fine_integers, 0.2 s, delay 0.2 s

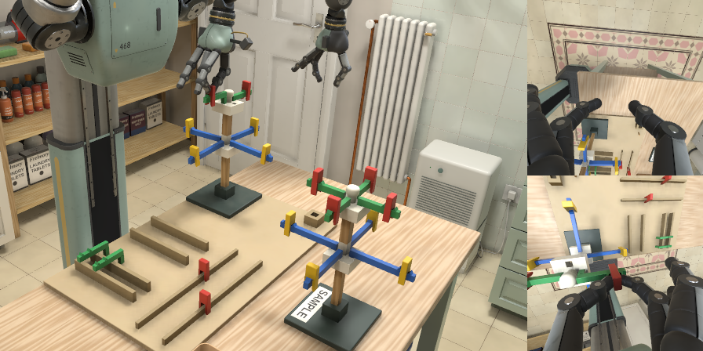R 386 -15 351, 1 -23 -97, 1 -97 23, 4, tips 0 -9 142, 23 78 145, 0 12 146, -23 86 142. L 478 404 296, -1 -1 -100, 100 1 -1, 39, tips 0 29 145, 23 -102 129, 0 -27 147, -23 -103 129. Base. Camera 1214 -1026 795, -49 74 -46, 82 57 6
38576,-1473,35118,29048,123,206,386,0,-930,14195,2303,7773,14463,0,1226,14555,-2303,8603,14185,47841,40373,29559,-22110,-22286,196,3886,0,2914,14474,2303,-10230,12918,0,-2741,14661,-2303,-10255,12920,0,0,0

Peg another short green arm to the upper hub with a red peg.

38585,-1510,34883,29006,124,180,0,0,2701,11448,2303,7868,14454,0,-4344,9160,-2303,8635,14166,47837,40343,29573,-22107,-22281,183,3951,0,2976,14533,2303,-10251,12899,0,-2778,14669,-2303,-10261,12896,-7,2,-1
